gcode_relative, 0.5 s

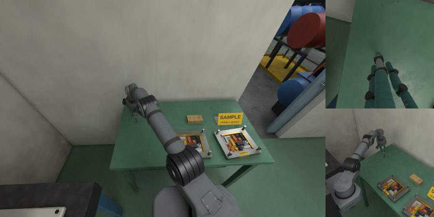R 725 361 923, 25 14 -96, 82 -55 14, 30. Base. Camera 21 165 1695, 69 -3 -72, -4 -100 0

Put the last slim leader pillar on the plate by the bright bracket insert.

G91 G1 X1.5 Y1.8 Z-6.9 A0.2 B-0.1 C1.0 S29.9
